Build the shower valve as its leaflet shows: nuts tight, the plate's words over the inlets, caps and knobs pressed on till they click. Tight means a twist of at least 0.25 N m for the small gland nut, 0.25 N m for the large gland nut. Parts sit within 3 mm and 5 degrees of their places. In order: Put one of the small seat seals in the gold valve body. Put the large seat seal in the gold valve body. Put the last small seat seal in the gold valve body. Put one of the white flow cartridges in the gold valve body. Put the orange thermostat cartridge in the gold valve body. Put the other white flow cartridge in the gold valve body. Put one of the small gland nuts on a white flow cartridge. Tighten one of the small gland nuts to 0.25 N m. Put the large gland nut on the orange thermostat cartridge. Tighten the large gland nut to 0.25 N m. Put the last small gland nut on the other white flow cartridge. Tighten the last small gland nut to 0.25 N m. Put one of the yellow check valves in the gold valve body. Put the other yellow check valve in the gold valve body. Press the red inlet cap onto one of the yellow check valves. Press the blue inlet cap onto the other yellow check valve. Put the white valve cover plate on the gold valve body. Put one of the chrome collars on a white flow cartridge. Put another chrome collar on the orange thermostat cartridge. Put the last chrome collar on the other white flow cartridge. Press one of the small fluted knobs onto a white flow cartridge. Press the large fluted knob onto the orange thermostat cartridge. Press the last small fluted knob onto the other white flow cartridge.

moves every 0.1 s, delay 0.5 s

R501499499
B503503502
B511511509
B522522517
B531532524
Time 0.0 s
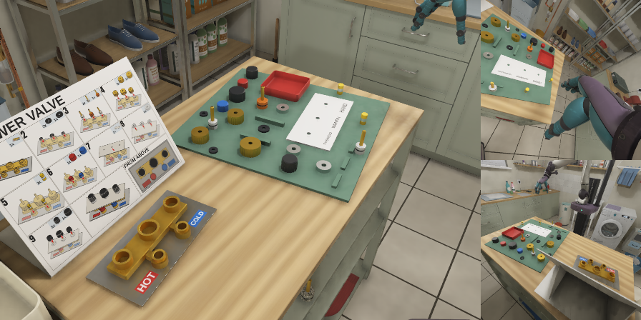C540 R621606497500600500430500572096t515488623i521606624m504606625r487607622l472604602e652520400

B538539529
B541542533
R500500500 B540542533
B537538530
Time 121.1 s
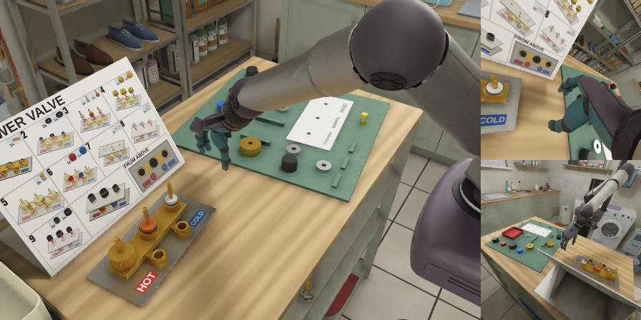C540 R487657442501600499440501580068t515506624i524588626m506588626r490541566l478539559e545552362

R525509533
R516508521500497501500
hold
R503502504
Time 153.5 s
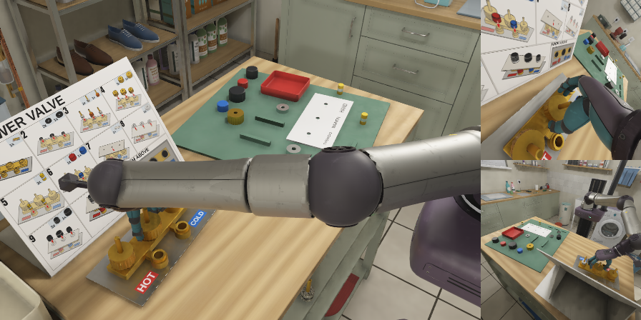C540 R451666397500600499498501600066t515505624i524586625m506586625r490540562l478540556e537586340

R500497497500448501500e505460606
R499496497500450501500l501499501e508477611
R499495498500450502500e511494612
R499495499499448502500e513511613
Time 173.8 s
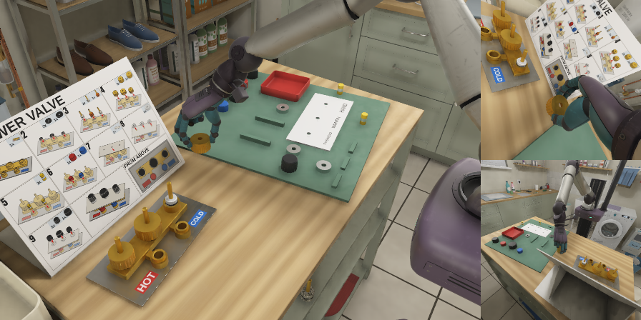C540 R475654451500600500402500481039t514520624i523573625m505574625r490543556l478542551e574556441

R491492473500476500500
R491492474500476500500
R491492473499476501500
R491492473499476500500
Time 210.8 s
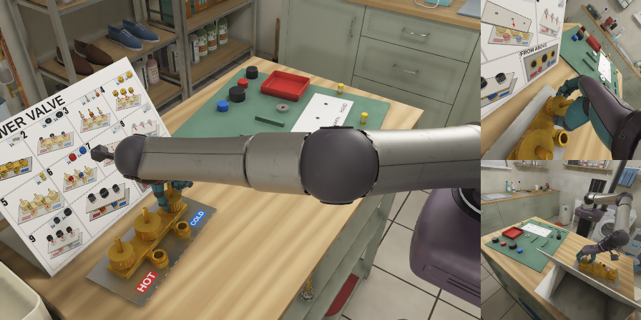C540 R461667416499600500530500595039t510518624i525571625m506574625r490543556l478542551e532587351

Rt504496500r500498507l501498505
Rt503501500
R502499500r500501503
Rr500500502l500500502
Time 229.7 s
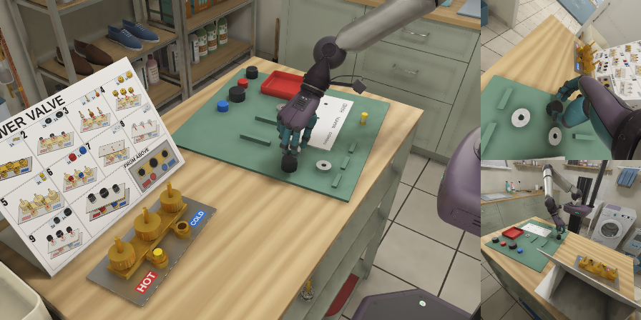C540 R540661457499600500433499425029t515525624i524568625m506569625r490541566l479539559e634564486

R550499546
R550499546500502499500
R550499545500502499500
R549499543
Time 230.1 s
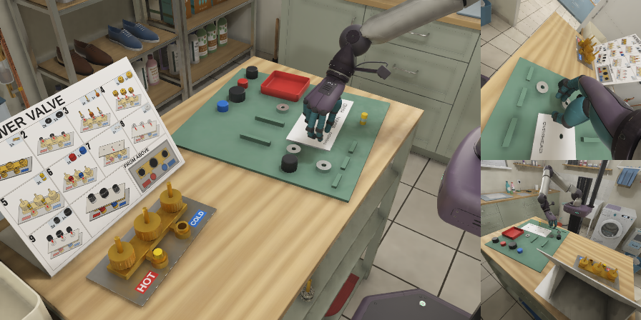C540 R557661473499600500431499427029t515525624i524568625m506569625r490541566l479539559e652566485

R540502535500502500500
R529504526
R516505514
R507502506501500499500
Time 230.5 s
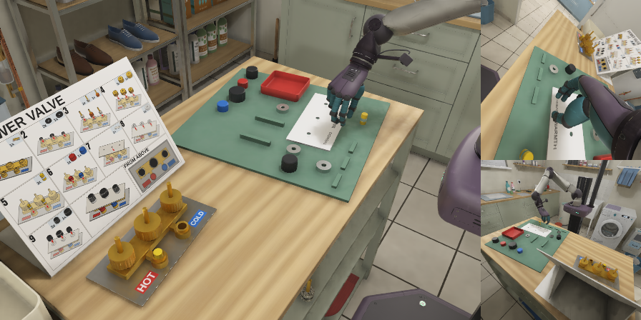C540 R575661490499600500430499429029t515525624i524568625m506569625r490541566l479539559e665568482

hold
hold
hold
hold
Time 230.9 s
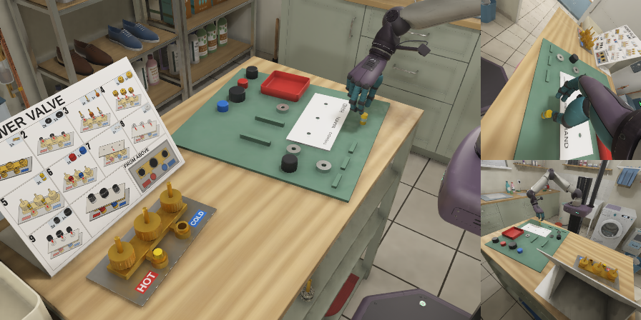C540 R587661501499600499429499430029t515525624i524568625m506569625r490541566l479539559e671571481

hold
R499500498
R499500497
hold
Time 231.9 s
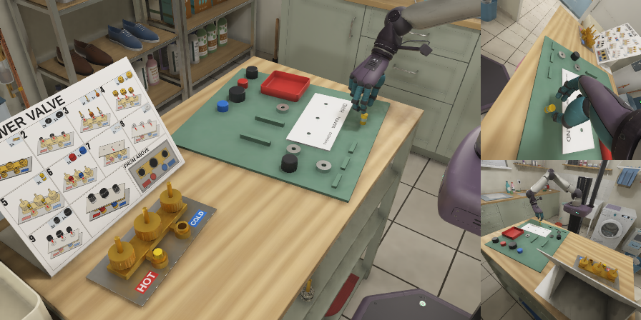C540 R588662502500600500429500430029t515525624i524568625m506569625r490541566l479539559e671571481

hold
hold
R501500499
hold
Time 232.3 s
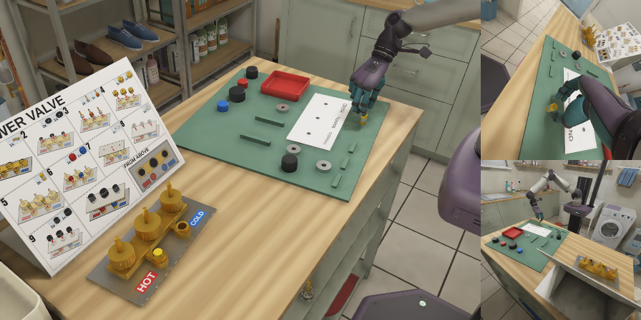C540 R589666503500600500429500430029t515525624i524568625m506569625r490541566l479539559e671573482

hold
hold
R500500499t500505500i500496500m500496500
R500501499
Rt500505500i500495500m500496500
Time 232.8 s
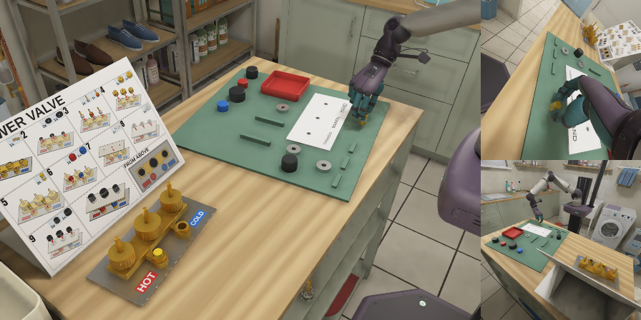C540 R589668503500600500429500430029t515525624i524568625m506569625r490541566l479539559e671575482

Rt500504500i500495500m500496500
Rt500504500i500495500m500496500
Rt500504500i500495500m500496500
Rt500504500i500495500m500496500
Rt499500500i499500500m500496500
Rm500496500
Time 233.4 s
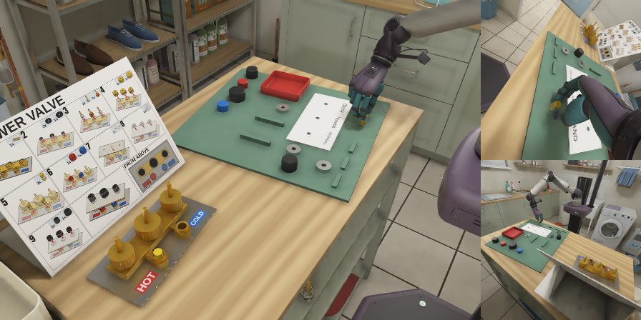C540 R589668503500600500429500430021t515529624i524564625m506565625r490541566l479539559e671575482

R499499497t500502499i500498499m501500500
R493493488t501510498i500494499m500499499r500500499
R485488477500499500500t501515496i499492498m500496498r500500497l500500498
R475487463500498500500l501500497
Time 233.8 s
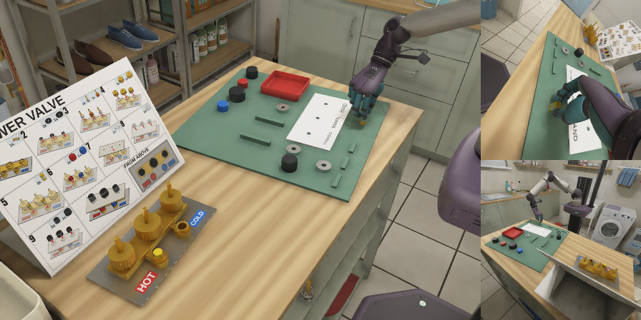C540 R589669503500600500429500430013t515532625i524560626m506561625r490541566l479539559e671575482

R467491453500497500500t502513496i498491497m500494497r500500497
R463495447500497500500r500500497l501501497
R461496445500497500500t502513496r500500497
R462497445500497501500t502514496m499494498r500500497l500500498
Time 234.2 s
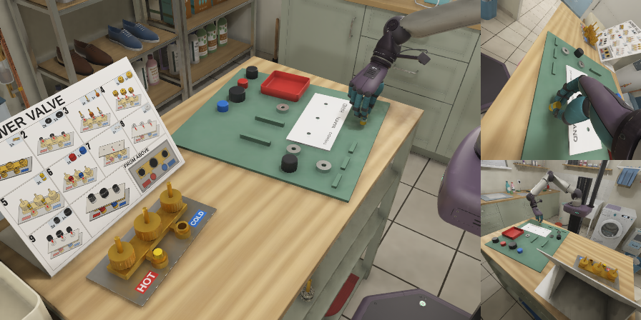C540 R589668502500600500429500430012t515532625i524559626m506560625r490541566l479539559e671575482

R462497444500497501500t503516495i498490497r500500497l500500498
R462497445500497501500t503517494m499493497l500500498
R461496445500497500500t503518494i498489496r500501497l500501498
R460496447500497500500
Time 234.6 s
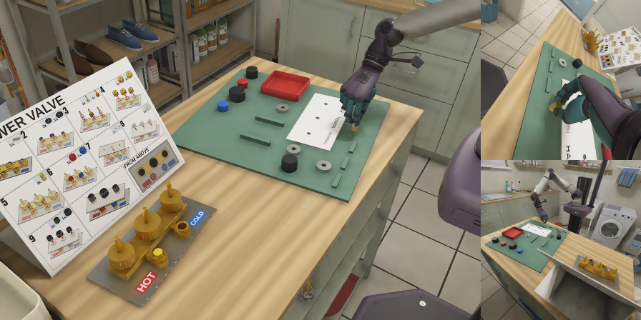C540 R578665488500600500431500428010t515534625i524559626m507559625r490540562l479539556e666569482

R458496448500497501500m500493497l500501499
R457496449500497501500r500501499l500501499
R455496451500497501500
R453496454500497500500
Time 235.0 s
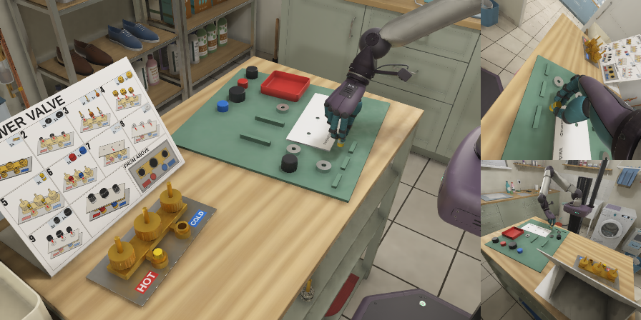C540 R565664469500600500433500425010t515534625i524559626m506559625r490540559l479539553e654565484

R451497456500497500500r499501499l500501499
R449497458500497501500e441504491
R447496459500497501500
R446496462500497501500
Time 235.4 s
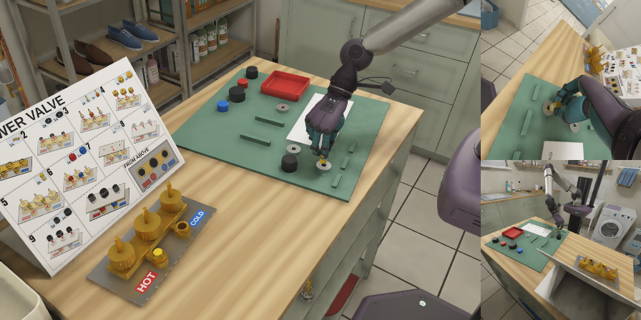C540 R550663451500600500436500423009t515534624i524559626m506558625r490541557l478541552e637561484

R445496464500497501500
R444496466500497501500
R443496468500497501500
R442497469500497500500
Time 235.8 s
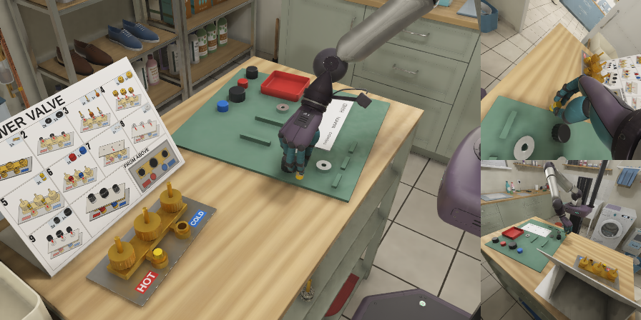C540 R533662435501600500439501421009t515534624i524559626m506558625r490542556l478542551e616560482

R442496470500497500500
R442496470500497501500
R442496471500497501500
R442496471500497501500
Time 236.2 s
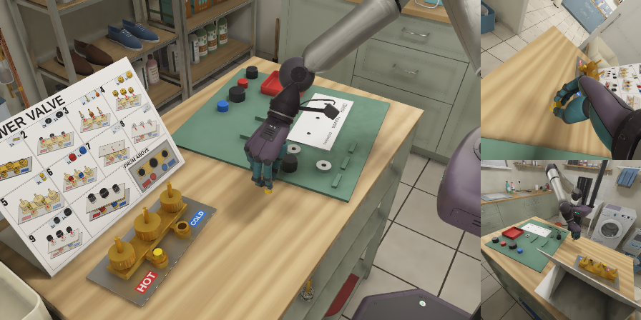C540 R511661421500600500443500418009t515534624i524559626m506558625r490543556l478542551e592564474

R445497472500497501500
R455500477
R468503484500499501500t504518494i497488496
R483503492
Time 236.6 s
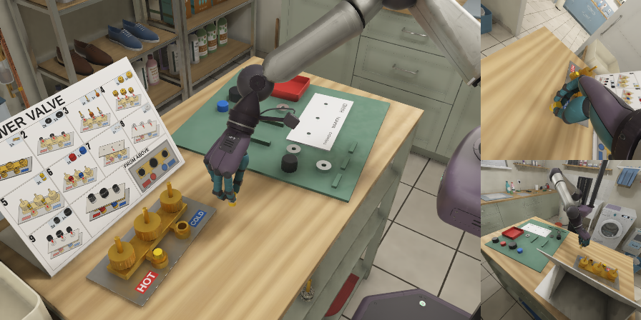C540 R493660411501600500445500416009t515534624i524559626m506558625r490543556l478542551e579569466

hold
hold
hold
hold
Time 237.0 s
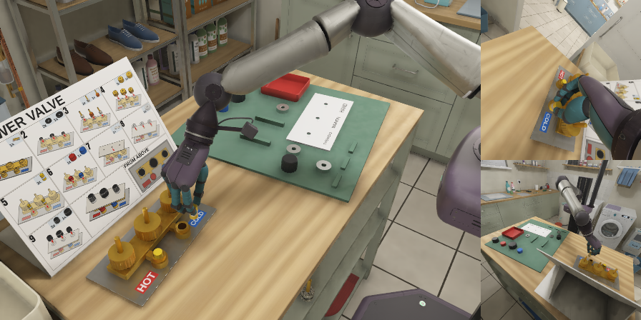C540 R472660401500600500449500414009t515534625i524559626m506558625r490543556l478542551e562580452

hold
hold
R502498501
hold
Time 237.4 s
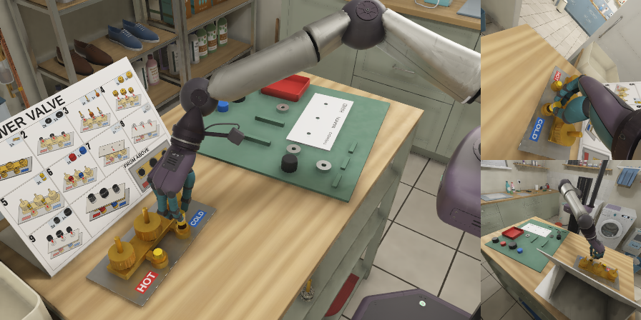C540 R469660399500600500449500414010t516534625i524559626m506558625r490543556l478542551e561582450

R502498501
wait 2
R501504500
R501509500
R501515500t502517494i498487495m500495498
R501518500
R501518500
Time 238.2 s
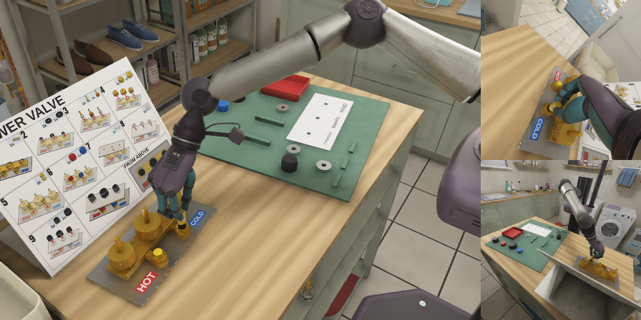C540 R469660400500600500449500414010t516534625i524559626m506558625r490543556l478542551e561581451

R502516500
R502509500500499500500
hold
R501500500
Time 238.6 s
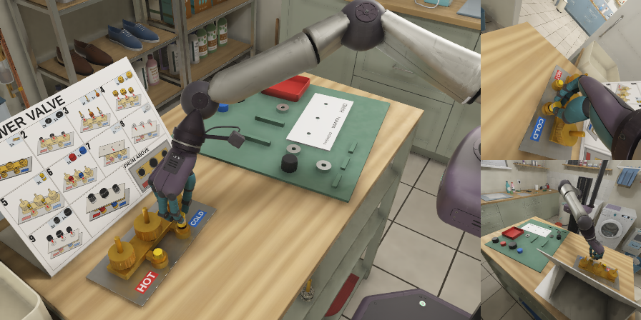C540 R469663400500600500449500414010t516534625i524559626m506558625r490543556l478542551e560583451

hold
hold
Rt502513496i497490496m500496498
R502498500t501505499i499497499m500499499
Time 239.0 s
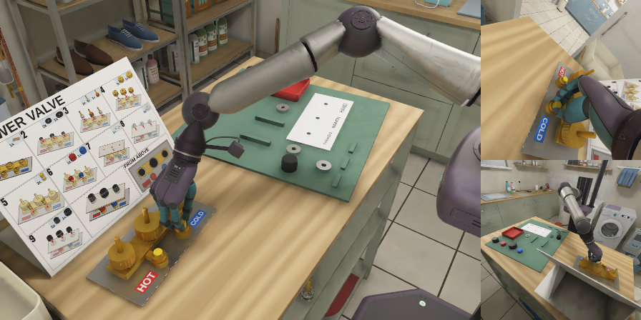C540 R469669400500600500449500414009t515534625i525558626m506558625r490543556l478542551e559587451

Rt500499500i500501500m500501500
R502495501t500497500i501503500m500503500
R503483504500501500500t500495500i500505500m500505500
R507470511500503500500t500484499i500515499m500517500r500500503l501498504
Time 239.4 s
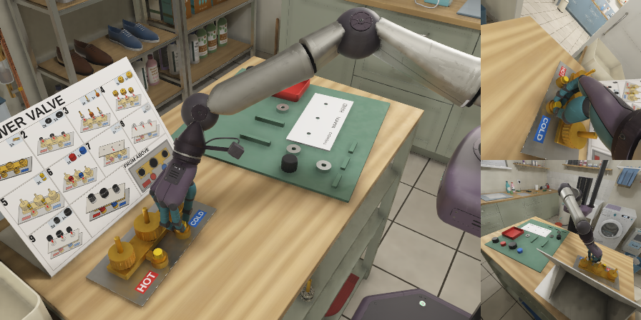C540 R469669400500600500449500414009t515534625i525558626m506558625r490543556l478542551e559587450

R514470526500510500500i499517499m500517500r500499504l500499503e522473520
R522480542500517500500i499512499m500512500r500498507l501498506
R528491554500521500500t500496500m500503500r500499504
R530497560500523500500r500501504l500499502
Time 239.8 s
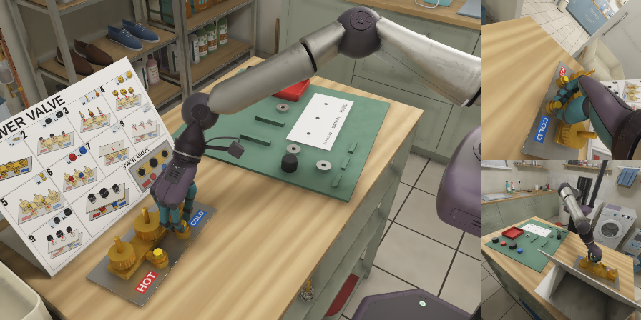C540 R469668400500600500449500414014t515532625i525561626m506560625r490543556l478542551e559586451

R529500562500523500500r500500502l500500502
R528502564500524500500r500500502
R525502565500524500500
R522501566500524500500r500499501l501500501
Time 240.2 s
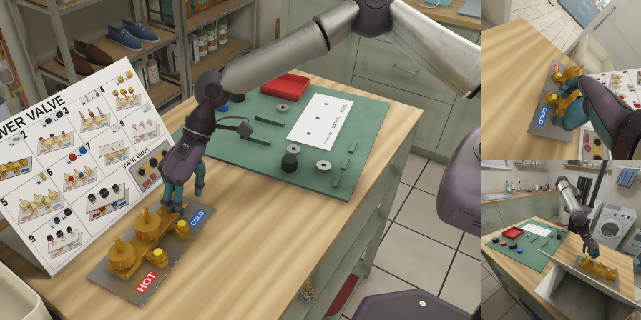C540 R474660410500600500438500421046t515517624i524577625m506577625r490541562l478540555e566578456

R518501566500523500500r500499501l501500501
R516501567500523500500
R513501567500523500500l500500501
R512501568500523500500
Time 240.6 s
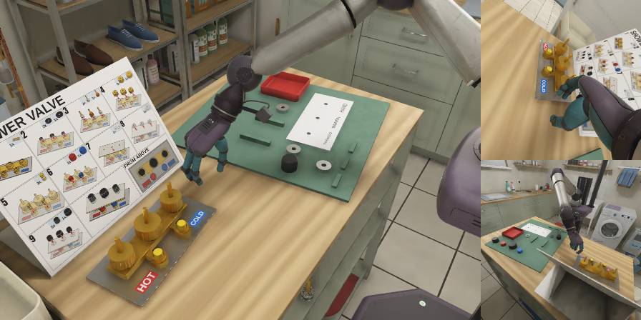C540 R483660431500600500419500442046t515516624i524577625m506577625r490541565l478539558e579568466

R510501568500524500500
R510501568501523500500
R509501568501523500500
R510501568501523500500
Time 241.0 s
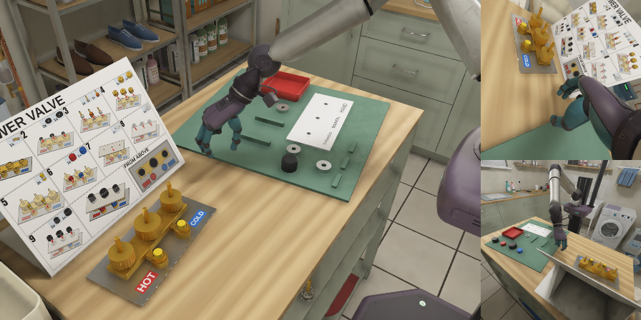C540 R489661454500600500406500467046t515516624i524577625m506577625r490540566l479539559e588562470

R510501568500524500500
R510501568500524500500
R510501567501523500500
R510501567501523500500
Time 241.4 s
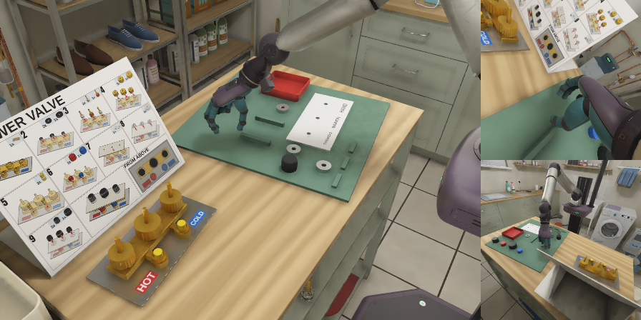C540 R492662478500600500400500495046t515516624i524577625m506577625r490540566l478539559e592561471

R510501567501523500500
R510501568501524500500
R510501568501524500500
R510501567501523500500
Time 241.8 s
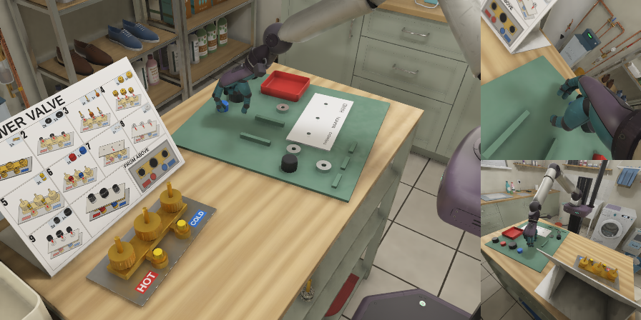C540 R495662502500600499403500523046t515516624i524577625m506577625r490540566l478539560e592562472

R510501567501523500500
R509501564501522500500
R507504551501518500500
R506506536501513500500
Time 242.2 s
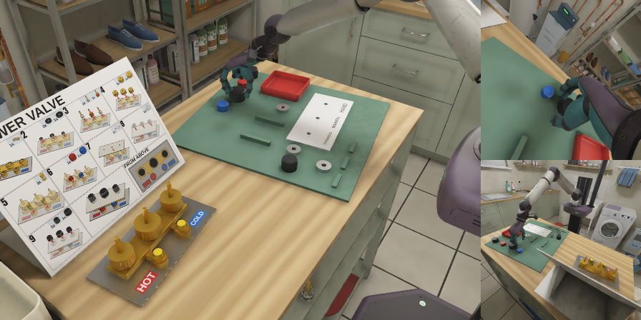C540 R498663526500600499413500549046t515516624i524577625m506577625r490540566l478539560e588566472

R504505519
R502502508500504500500
hold
hold
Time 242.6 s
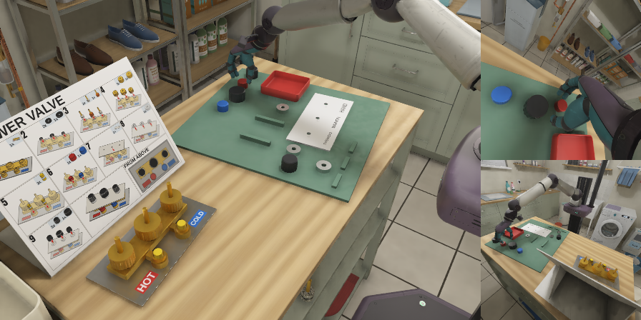C540 R501664551500600500431500573046t515516624i524577625m506577625r490540566l478539560e581581475

hold
hold
hold
hold
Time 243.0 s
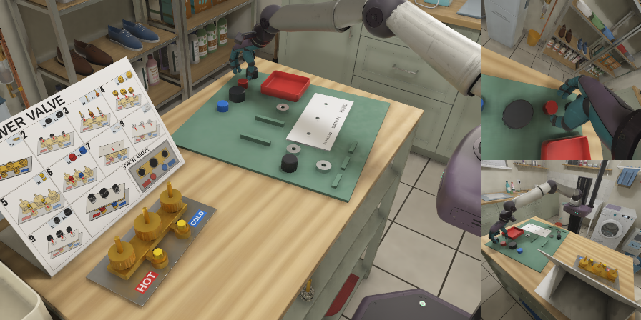C540 R502665557500600500436500577046t515516624i524577625m506577625r490540566l478539560e580587475

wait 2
R501507497
R500515495
R500519495
R501517497
R501510499
hold
R501500499
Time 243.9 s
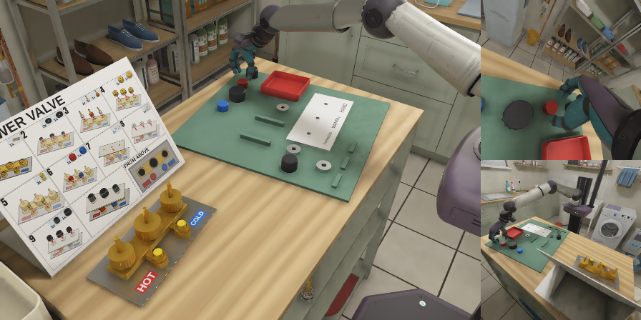C540 R502666556500600500437500577046t515516624i524577625m506577625r490540566l478539560e580587475

hold
hold
Rt500505500i500496500m500495500
hold
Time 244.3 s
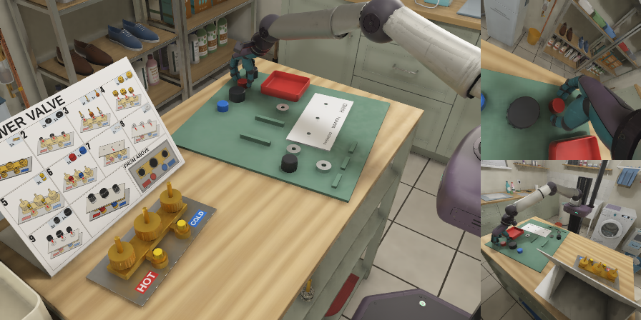C540 R501672555500600500437500577046t515516624i524577625m506577625r490540566l478539560e579590475

Rt500505500m500495500
Rt500504500i500496500m500495500
Rt500504500m500495500
Rt500504500i500496500m500495500
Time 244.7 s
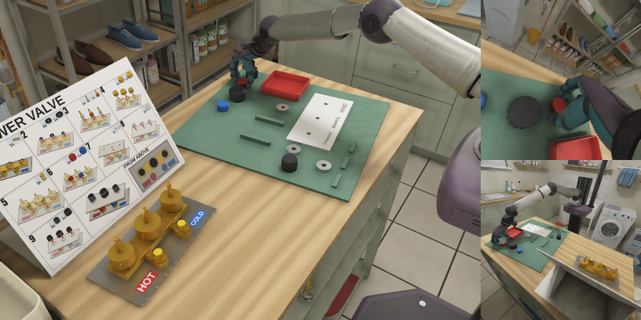C540 R502672555500600500437500577046t515516624i524577625m506577625r490540566l478539560e579590475

Rt500499500i500497501m501500500
Ri500497501m500501500
Ri500496500
Ri500494500
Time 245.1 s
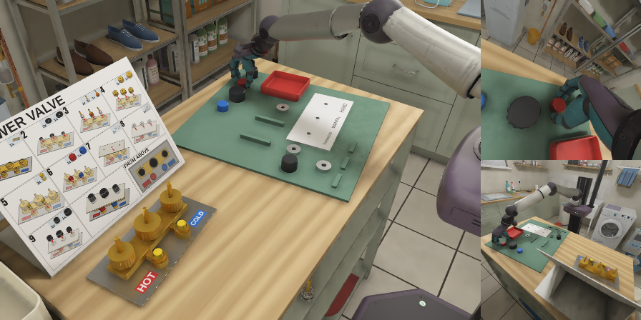C540 R502672555500600500437500577035t515522624i524573625m506571625r490540566l478539560e579590475

Ri500496500
Rt501514497i499494498m500494498r500500499l501500499
Rt502524494i499491497m500490496r500500497l501500497
Rt502524494m500490497
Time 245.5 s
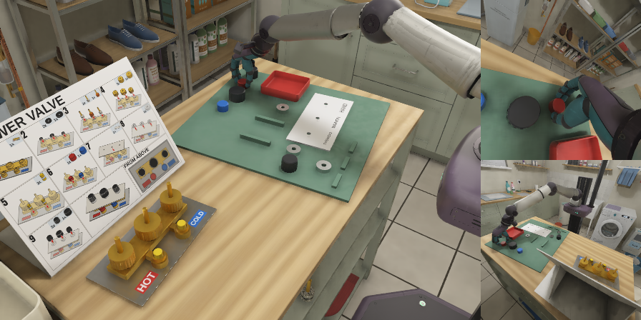C540 R502672555500600500437500577033t515522625i524568626m506569625r490540566l478539560e579590475

R501496499t503524493i498488496m500490496r500500497
R501483496t503525493i498487496m500489496r500500497l501500498
R500469490501499500500l501500498
R499464475501493501500r500500497l500500498
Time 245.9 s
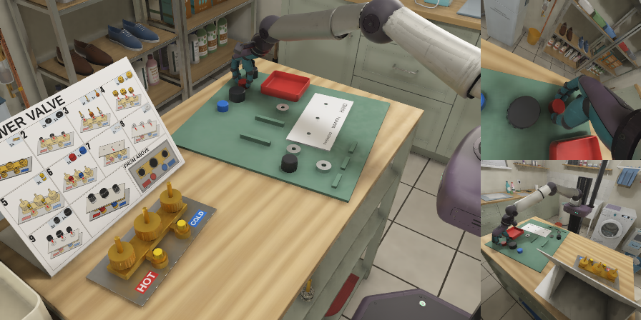C540 R502672555500600500437500577029t515523624i524566626m506567625r490540565l479539559e579590475

R497470458500487500500m499489496r500501497l500500498
R496482444500483500500e516454491
R495492436500481500500r500501498l500501498
R495498432500480500500t503528490i497485495m499487495r500501498l500501498
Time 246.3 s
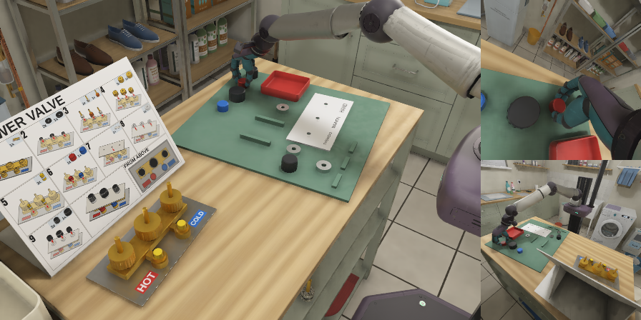C540 R502671555500600500437501577027t515525624i524566625m506567625r490540562l479539556e579589475

R494499430499480500500t504531488i497484494m499486494
R494499430499480500500t504534486i497482493m500484493r500501499l500501499
R494499431499480500500r500501499l500501499
R495499431500481500500t504533487
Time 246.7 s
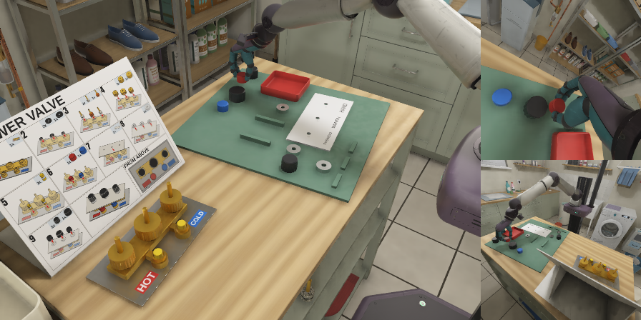C540 R500660541500600501426499567027t515525624i524566625m506567625r490541559l479540553e584569471

R495499431500481500500r499501499
R494499431499480500500t504531489i498483495m499486495
R494500432499480500500t503524493i498487496m499489496r500501499
R495500432499480500500t503525492i498486496m499488496
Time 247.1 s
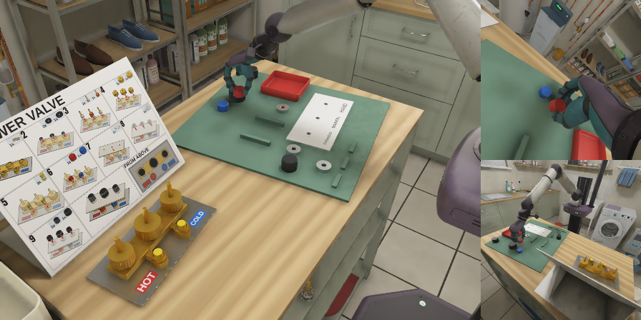C540 R498660517500600501412499548026t515525624i524566625m506567625r490542557l478541552e588559468

R495499431500481500500t503529490i497484495m499486495
R495499431500481500500t503524493i498487496m500489496
R495500431500480500500
R494500431499480500500
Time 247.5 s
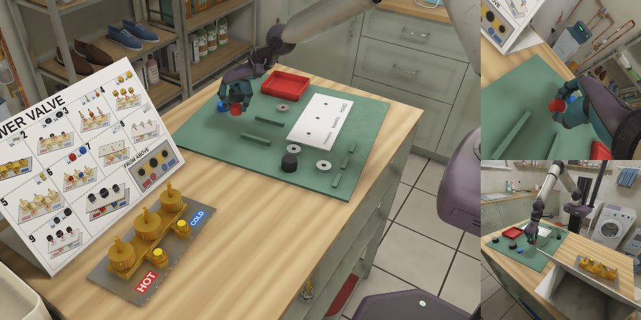C540 R496660493500600501403500526027t515525624i524566625m506567625r490542556l478542551e590555465

R494499432499480500500
R494499432500481500500
R493499432500481500500
R490499432500480500500
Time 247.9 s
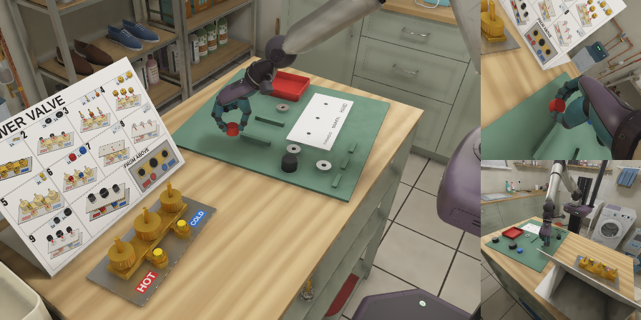C540 R494660472500600501400500506027t515525624i524566625m506567625r490543555l478542551e590552463

R487499433499480500500
R482499435499480500500
R478500436499480500500
R472499438500480500500
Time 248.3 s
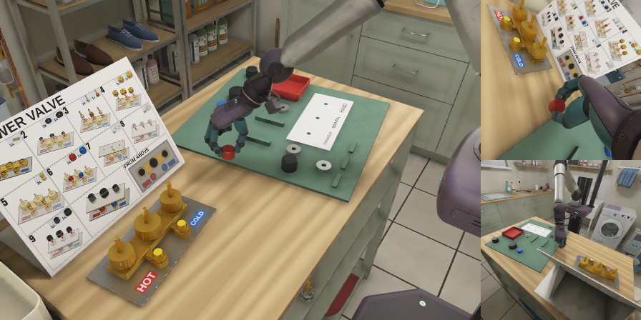C540 R492660448500600501402500482027t516525624i524566625m507567625r490543555l478542551e587553460

R468499440500480500500
R464499443500480500500
R462499444500480501500t502526491i498486495m499488495
R461499446500480501500t503529490i498484495m499486495
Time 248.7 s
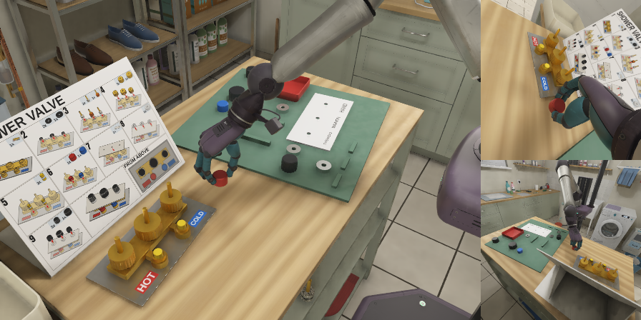C540 R486660422500600500410500456027t516525624i524566625m507567625r490543555l478542551e578558455

R462499448500481501500t503533488i497483494m499485494
R469502458499485500500t504534487i497482494m499484494
R478504469499489500500m499484493
R488504484
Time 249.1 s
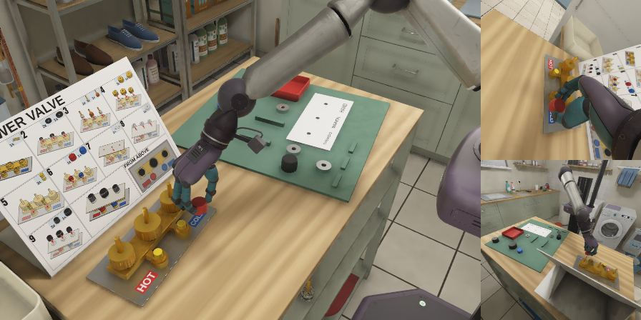C540 R476661403500600501422501438027t516525624i524566625m507567625r490543555l478542551e568566450

hold
R500499499500500501500t503531488i497484494m501486494
R502499500500500501500t502524493i498487496m501490496
hold
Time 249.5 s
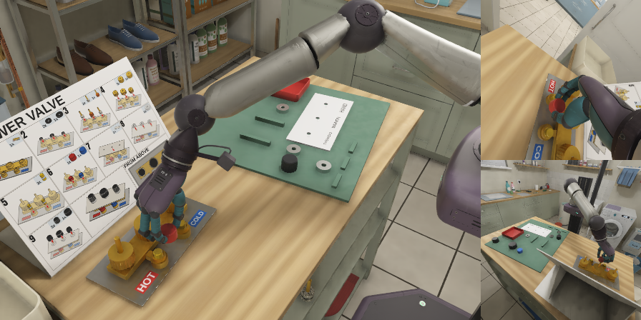C540 R463661385500600501438501422027t515525624i524566625m506567625r490543555l478542551e556581439

R501500500
R500504500t502524492
R499509500
R500514500
